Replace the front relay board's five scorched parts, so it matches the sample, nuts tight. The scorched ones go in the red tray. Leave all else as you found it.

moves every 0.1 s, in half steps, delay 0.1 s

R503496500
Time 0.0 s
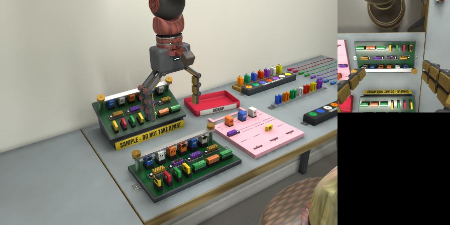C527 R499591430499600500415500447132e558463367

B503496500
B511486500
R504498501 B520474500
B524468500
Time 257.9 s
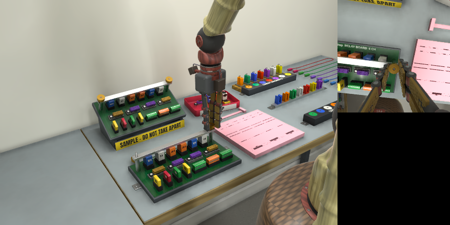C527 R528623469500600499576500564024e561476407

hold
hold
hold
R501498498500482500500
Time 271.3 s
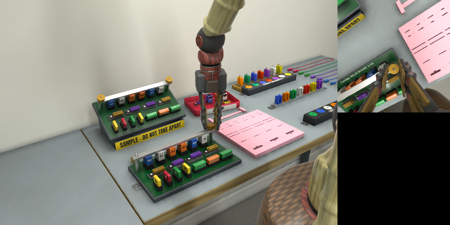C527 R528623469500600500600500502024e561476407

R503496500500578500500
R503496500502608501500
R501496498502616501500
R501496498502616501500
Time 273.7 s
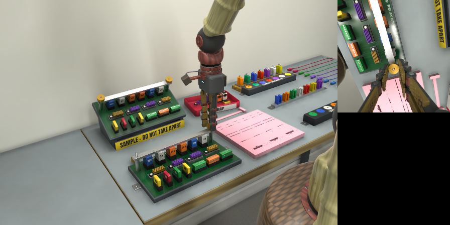C527 R528624469500600499477501597024e560476407

hold
hold
hold
R503496500499514502500
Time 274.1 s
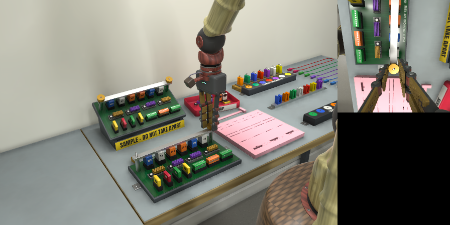C527 R528624469500600500444500583024e561476407

R503496500500530500500
R501496498500540500500
R501496498500542500500
R501496498500540500500
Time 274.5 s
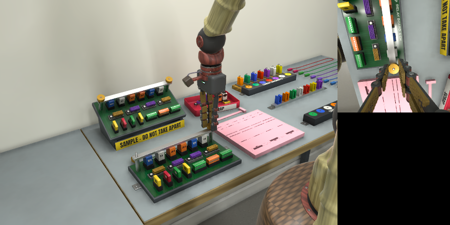C527 R528624469499600500460500591024e561476407

R501496498500538500500
R501496498500532500500
R501496498500528500500
R500496500500516500500
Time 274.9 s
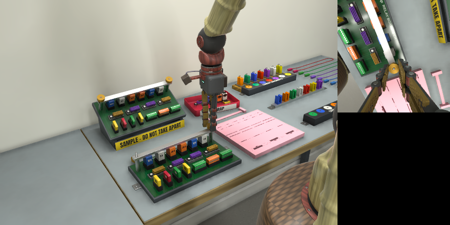C527 R529624469499600500481500598024e561476407

hold
hold
R500496500502516501500
R500496500502528501500
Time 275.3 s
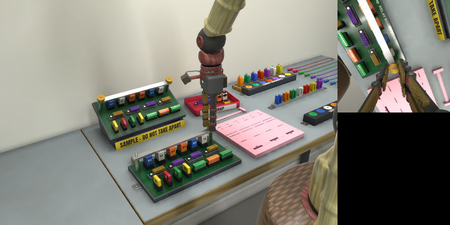C527 R529624469500600500486500599024e561476407

R500494500500532500500
R500494500500526500500
R502496501500518500500
hold
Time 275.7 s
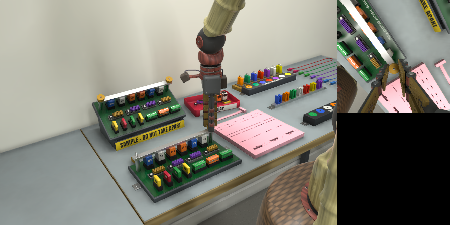C527 R528624469500600500504500600024e561476407

hold
R502494501502514501500
R502494501502526501500
R502494501500530500500
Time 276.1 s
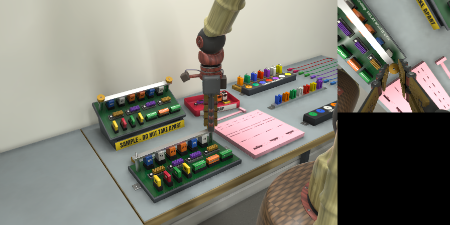C527 R528624469499600500511500599024e561476407

R503496500500526500500
R503496500500516500500
hold
R503496500500504500500
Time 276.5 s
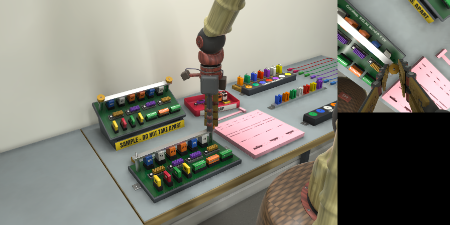C527 R528624469499600500525500597024e561476407

hold
hold
hold
R503496500500514500500
R503496500500526500500
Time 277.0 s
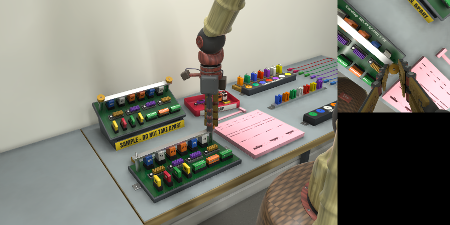C527 R528624469499600500526500597024e561476407

R503494500500530500500
R504494498500526500500
R504496498500518500500
hold
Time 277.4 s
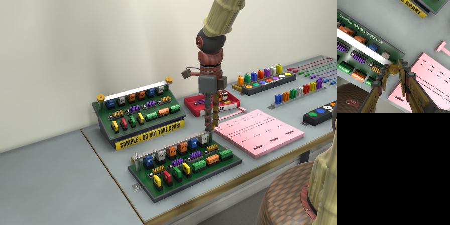C527 R528624469499600500541500591024e561476407

hold
R504496498500504500510
hold
hold
hold
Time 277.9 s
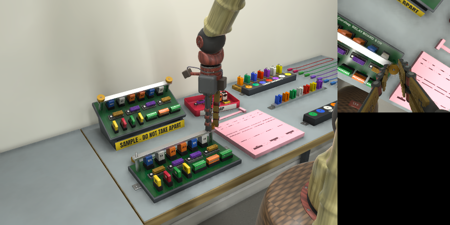C527 R528624469499600500544500590024e561476407

hold
hold
R501494498
R501476498
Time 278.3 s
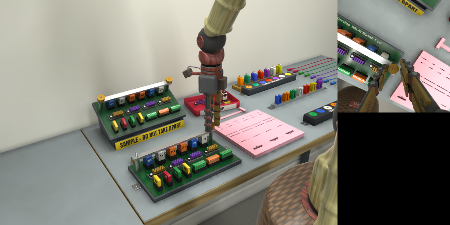C527 R528624469499600500545500589034e561476407

R500454497500498500500
R481446492500488500500
R455454486500474500500
R429470480500444500500
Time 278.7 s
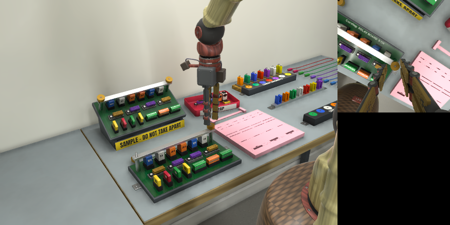C527 R526616468499600500540500592034e562473403

R414484476500416500500
R410496476500398500500
R416500475499394502500
R420506476497394500500
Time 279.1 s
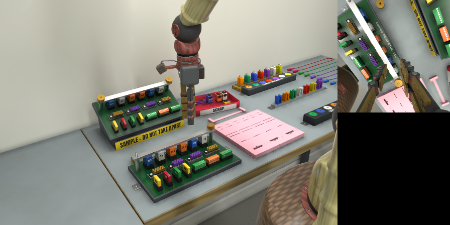C527 R509613464500600501484499599034e556473401

R420510476499394502500
R419514477499392502500
R422516477499392502500
R423520478499394502500
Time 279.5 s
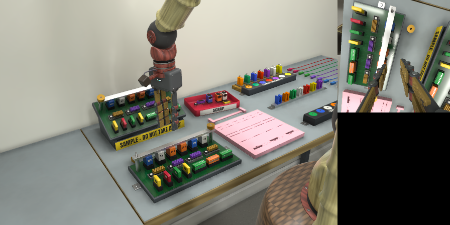C527 R492616459500600500421500561034e547476402

R424524477498394503500
R424530477498392503500
R428536479499396502500
R432548480499408502500
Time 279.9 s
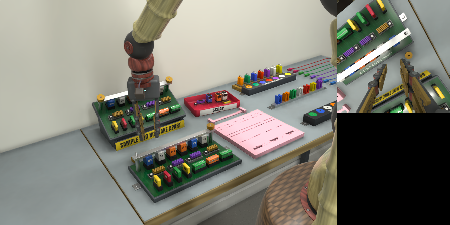C527 R478621455500600499400500501034e537482403

R438554482500428503500
R460552486500456503500
R482538494500480503500
R500520497
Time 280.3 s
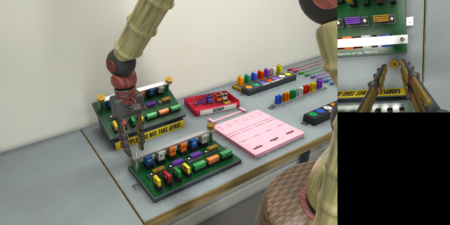C527 R465633452501600499413501450034e526490405

hold
hold
R503496500500500500500
hold
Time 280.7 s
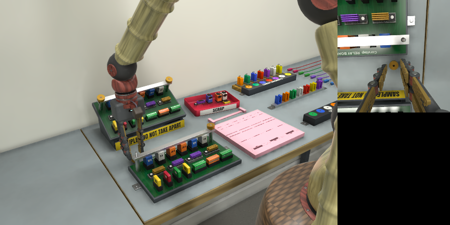C527 R465634452500600499414500449034e525492406

hold
R502512501
R502524501
R503530502
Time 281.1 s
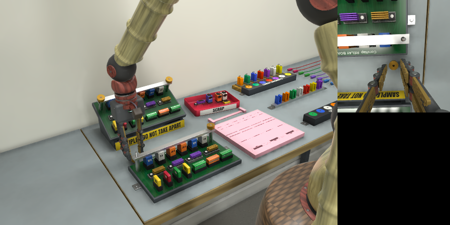C527 R465636452501600499414500449034e524492406

R502520501502500501500
R503510500
hold
R503496500
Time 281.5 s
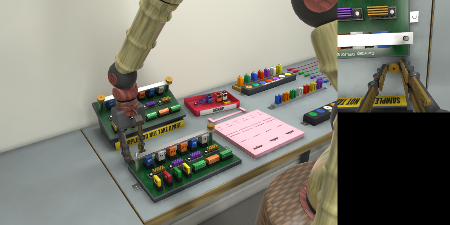C527 R465641452500600500414500449034e523495408

hold
hold
R503496500500500500480
hold
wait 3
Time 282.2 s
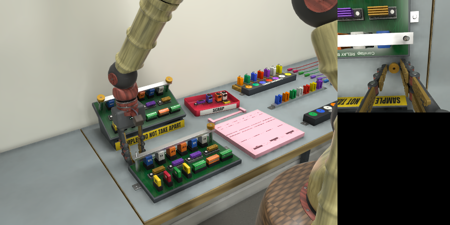C527 R465641452500600500414500449034e523495408

hold
hold
hold
hold
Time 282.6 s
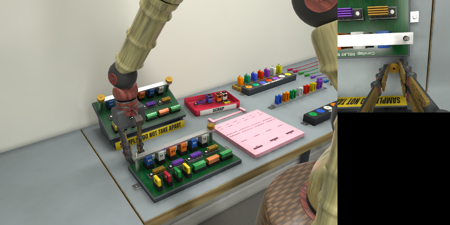C527 R465641452500600500414500449025e523495408

hold
R501486498500498500500
R501466498500494500500
R501448498499474502500
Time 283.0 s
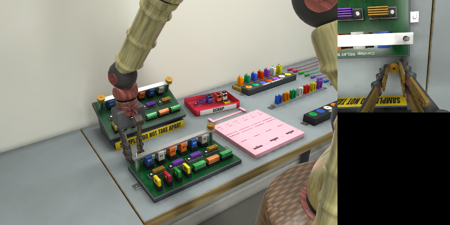C527 R465641452500600500414500449024e523495408

R504444495499442502500
R505450494500414500500
R506460492500402500500
R503466492498400499500
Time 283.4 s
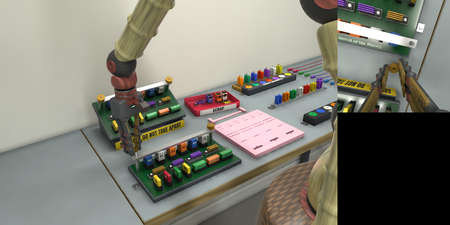C527 R465632452500600500430500428024e526490405

R505468491498400499500
R505468491500400500500
R507468488499400502500
R507468485499400502500
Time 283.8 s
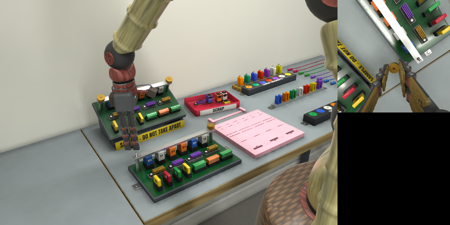C527 R465625450501600500501500400024e529486402

R507470485500400500500
R505470484500398500500
R506474482498398499500
R506472479498400499500
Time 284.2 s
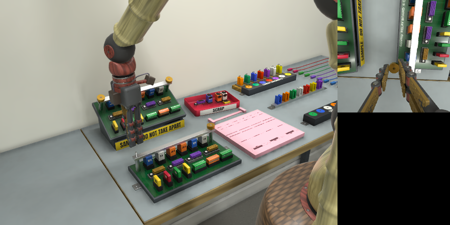C527 R466619447500600500565500424024e531483399

R510476477498400499500
R508476476499400502500
R508478476499400502500
R511482473497400500500
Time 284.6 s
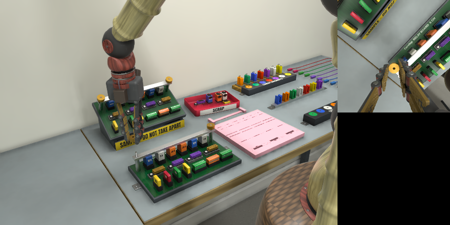C527 R467615443500600500599500484024e534479395

R511486470498400499500
R509496469500410500500
R509514469499426502500
R510524477499452502500
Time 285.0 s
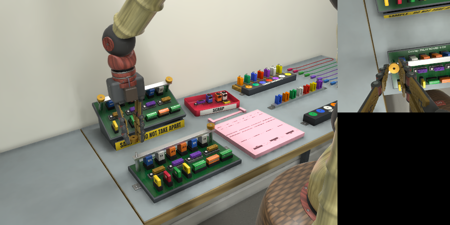C527 R468613437500600501587499549024e536477392

R506526489
R504518498500494500500
hold
hold
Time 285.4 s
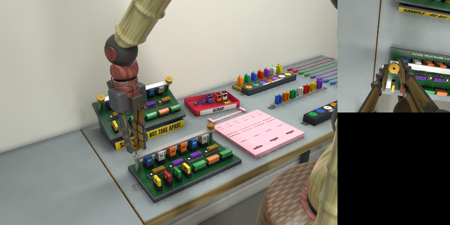C527 R469618434500600500575500567024e535478392

hold
hold
R502498497
R504500495
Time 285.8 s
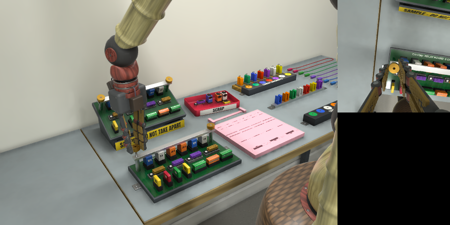C527 R469618434500600500574500567024e535478392

R504504495
R504506498
R503504500
hold
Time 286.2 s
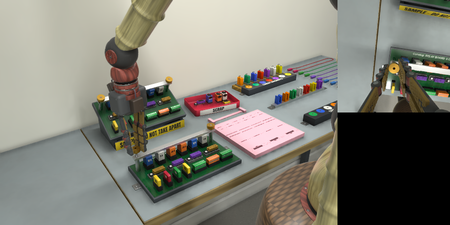C527 R469620434500600500574500567024e534479392

hold
hold
R503500500
R503504500
R503508500
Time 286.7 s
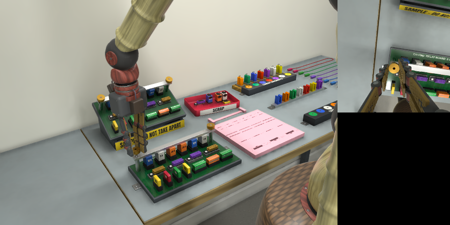C527 R469621434500600500575500567024e534479392

R503506500500508500500
R503504500500546500500
R503498500502588501500
R504498498502614501500
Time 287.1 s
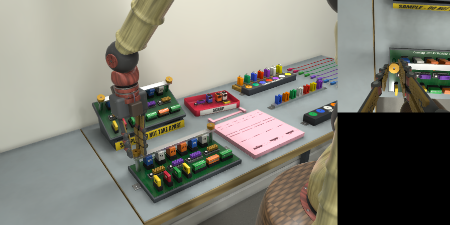C527 R469622434500600500586500551024e533480393

R504498498500618500500
R504498498500618500500
R504498498500620500500
R504498498500620500500
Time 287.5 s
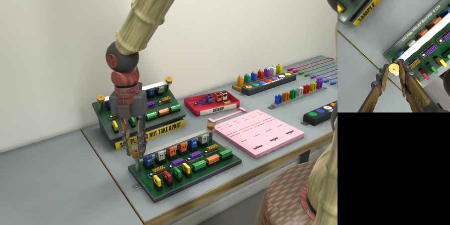C527 R469622434500600500596500472024e533480393

R506498499500620500500
R504498498500620500500
R504498498500620500500
R505498496500620500500
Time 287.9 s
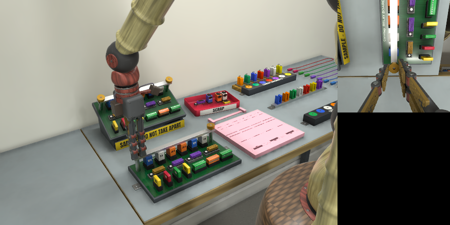C527 R469622434500600500544500410024e533480393

R505498496501620498500
R505498496501620498500
R505498496500618500500
R505498496500618500500
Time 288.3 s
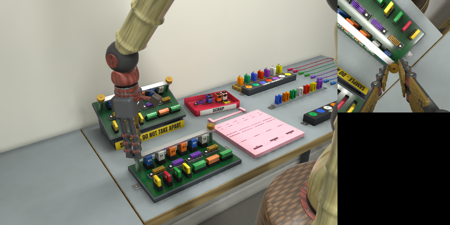C527 R469622434500600500464500407024e533480393

R504498495500620500500
R502498497500620500500
R502498497500620500500
R502498497500620500500
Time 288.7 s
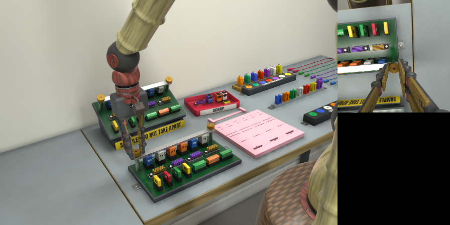C527 R469622434500600500411500454024e533480393

R502498497501620498500
R502500497501620498500
R502500497500620500500
R501500498500620500500
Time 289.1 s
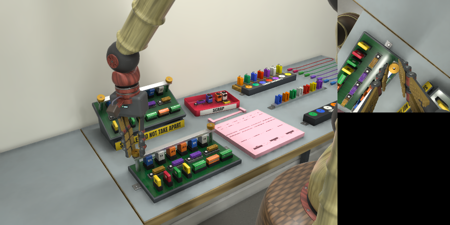C527 R469622434500600500410500544024e533480393

R501500498500620500500
R501500498500618500500
R501500498500618500500
R501500498502620501500
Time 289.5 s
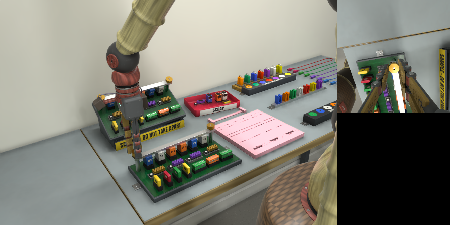C527 R469622434500600500471500596024e533480393

R503500500503612500500
R503500500500574500500
R503500500500532500500
hold
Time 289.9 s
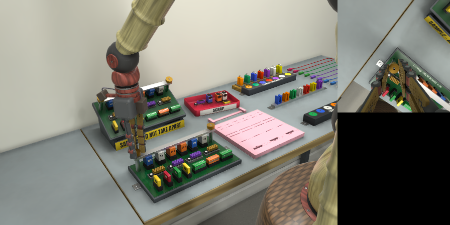C527 R469622434500600500533500594024e533480393

hold
R503496500
hold
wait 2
R503496500500500500514
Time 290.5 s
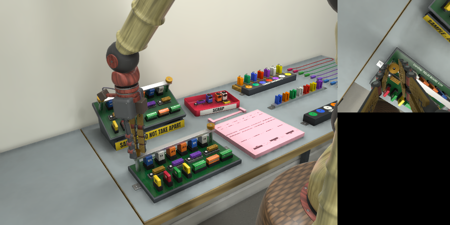C527 R469622434500600500534500594024e533480393

hold
hold
hold
hold
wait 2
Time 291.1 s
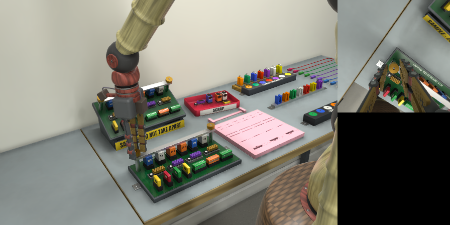C527 R469622434500600500534500594035e533480393

hold
R503498500500496500500
R503498500500462500500
R503498500500418500500
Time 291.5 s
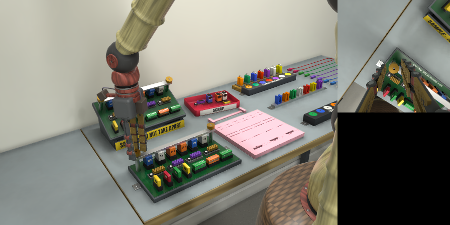C527 R469622434500600500532500595038e533480393

R503498500500388500500
R504498498499380502500
R504498498499380502500
R503496500499380502500
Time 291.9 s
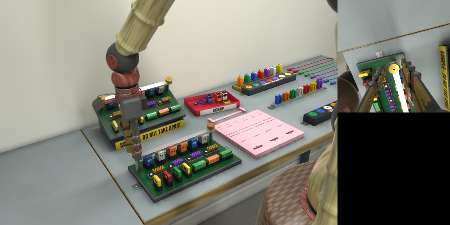C527 R469623434500600500458500591038e533480393

R503496500500380500500
R503496500500380500500
R503496500500380500500
R503496500498380499500
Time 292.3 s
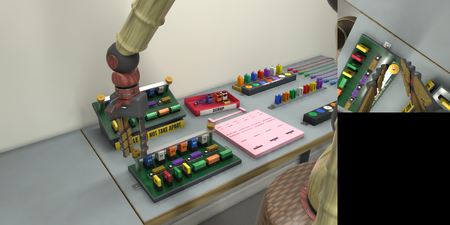C527 R469623434500600500405500530038e533480393

R503496500498380499500
R503496500499380502500
R503496500499382502500
R503496500499382502500
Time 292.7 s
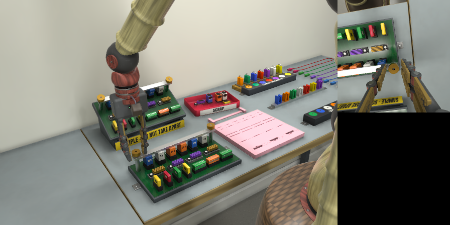C527 R469623434500600500409500459038e533480393

R503496500500380500500
R503496500500380500500
R503496500500380500500
R503496500500380500500
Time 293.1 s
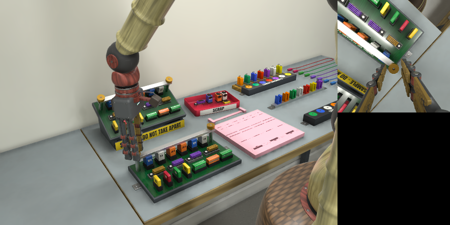C527 R469622434500600500478500403038e533480393

R503496500500380500500
R504496498498380499500
R504496498498380499500
R501496498499380502500
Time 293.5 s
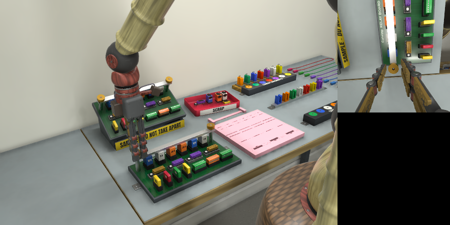C527 R469622434501600500548500412038e533480393

R501496498499380502500
R503496500499380502500
R503498500500380500500
R503498500500380500500
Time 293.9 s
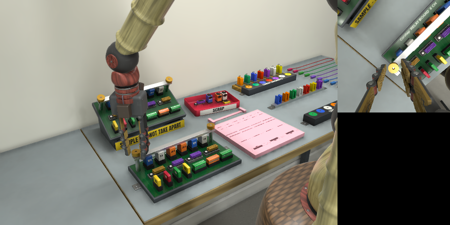C527 R469622434500600500599500487038e533480393

R503496500500380500500
R503496500499384502500
R503496500499418502500
R504496498500462500500
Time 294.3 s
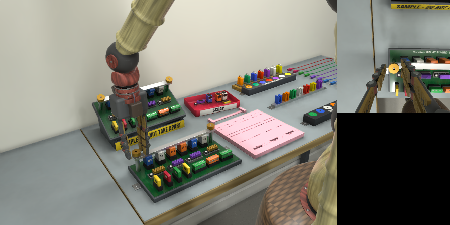C527 R469622434500600500578500562038e533480393

hold
R503496500500500500500
hold
hold
